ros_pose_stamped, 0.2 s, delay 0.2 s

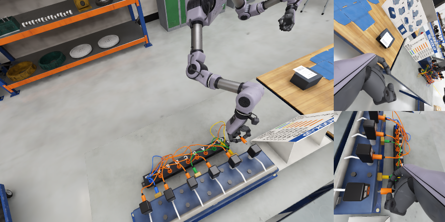R 476 -683 178, 57 2 -82, -72 -46 -52, 3, tips 14 32 108, 22 55 110, 5 45 63, -12 43 55, -28 40 51. L 455 200 273, -49 -85 -18, -67 24 70, 13, tips 16 -27 108, 23 -66 110, 5 -44 74, -11 -40 66, -27 -38 59. Base. Camera 435 -1110 893, -40 46 -79, 85 51 -13
right_pose: {position: {x: 0.4762, y: -0.6829, z: 0.1776}, orientation: {x: -0.817, y: 0.492, z: -0.251, w: 0.164}}
right_gripper: {position: 0.0031}
right_thumb: {thumb_x: 0.0139, thumb_y: 0.0322, thumb_z: 0.1084}
right_index: {index_x: 0.0216, index_y: 0.0554, index_z: 0.1098}
right_middle: {middle_x: 0.0050, middle_y: 0.0453, middle_z: 0.0629}
right_ring: {ring_x: -0.0118, ring_y: 0.0431, ring_z: 0.0552}
right_little: {little_x: -0.0278, little_y: 0.0405, little_z: 0.0508}
left_pose: {position: {x: 0.4547, y: 0.2003, z: 0.2733}, orientation: {x: 0.613, y: -0.463, z: 0.081, w: 0.635}}
left_gripper: {position: 0.0125}
left_thumb: {thumb_x: 0.0156, thumb_y: -0.0272, thumb_z: 0.1085}
left_index: {index_x: 0.0226, index_y: -0.0660, index_z: 0.1098}
left_middle: {middle_x: 0.0050, middle_y: -0.0436, middle_z: 0.0744}
left_ring: {ring_x: -0.0113, ring_y: -0.0399, ring_z: 0.0663}
left_little: {little_x: -0.0271, little_y: -0.0376, little_z: 0.0591}
base: {forward: 0.0000, left: 0.0000, turn_left: 0.000}

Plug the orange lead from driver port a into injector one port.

right_pose: {position: {x: 0.4791, y: -0.6865, z: 0.1774}, orientation: {x: -0.817, y: 0.492, z: -0.251, w: 0.164}}
right_gripper: {position: 0.0000}
right_thumb: {thumb_x: 0.0161, thumb_y: 0.0401, thumb_z: 0.1054}
right_index: {index_x: 0.0216, index_y: 0.0492, index_z: 0.1065}
right_middle: {middle_x: 0.0050, middle_y: 0.0445, middle_z: 0.0626}
right_ring: {ring_x: -0.0117, ring_y: 0.0432, ring_z: 0.0551}
right_little: {little_x: -0.0276, little_y: 0.0406, little_z: 0.0508}
left_pose: {position: {x: 0.4546, y: 0.2003, z: 0.2732}, orientation: {x: 0.613, y: -0.463, z: 0.081, w: 0.635}}
left_thumb: {thumb_x: 0.0155, thumb_y: -0.0268, thumb_z: 0.1083}
left_index: {index_x: 0.0225, index_y: -0.0662, index_z: 0.1103}
left_middle: {middle_x: 0.0050, middle_y: -0.0436, middle_z: 0.0745}
left_ring: {ring_x: -0.0116, ring_y: -0.0399, ring_z: 0.0656}
left_little: {little_x: -0.0274, little_y: -0.0379, little_z: 0.0586}
base: {forward: -0.0001, left: -0.0001, turn_left: 0.000}
